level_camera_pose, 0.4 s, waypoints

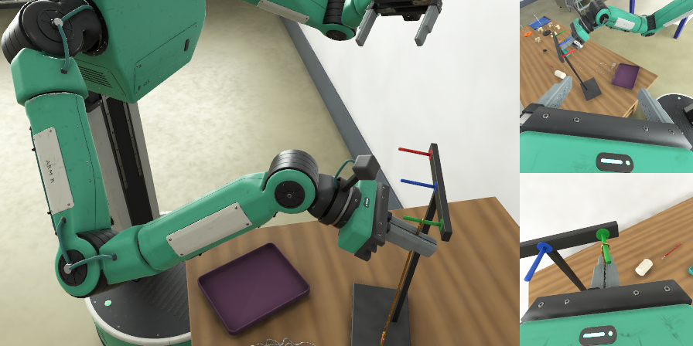R 231 509 428, 90 37 -24, -26 -1 -97, 1. L 239 383 818, -43 50 -75, -72 30 62, 110. Camera 1621, 0 66 75, 100 0 0
R558627357590537476474499403001 L560596454457550425428530562110

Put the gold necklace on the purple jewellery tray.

R530622368581553476471500404000 L560596454457550425428531562110
